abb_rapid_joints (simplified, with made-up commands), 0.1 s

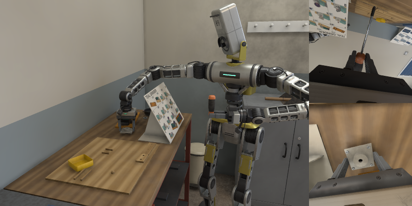R joints 83 66 -106 71 -86 68 -30, 454 -487 25, 0 0 -100, 56 -83 0, 73. L joints 60 63 -90 128 -85 -15 149, 409 46 215, 50 -87 0, 87 50 0, 26. Torso joints 467. Base. Camera 1433 539 584, -74 -61 -27, -63 77 -1
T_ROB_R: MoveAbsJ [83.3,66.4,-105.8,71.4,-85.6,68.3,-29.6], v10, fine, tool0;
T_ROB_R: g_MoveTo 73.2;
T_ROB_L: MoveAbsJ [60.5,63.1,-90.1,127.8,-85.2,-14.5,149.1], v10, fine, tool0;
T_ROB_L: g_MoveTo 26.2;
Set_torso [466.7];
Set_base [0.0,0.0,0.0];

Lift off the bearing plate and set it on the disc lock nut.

T_ROB_R: MoveAbsJ [83.3,66.6,-105.8,71.8,-85.7,68.2,-29.5], v20, fine, tool0;
T_ROB_R: g_MoveTo 88.2;
T_ROB_L: g_MoveTo 0.4;
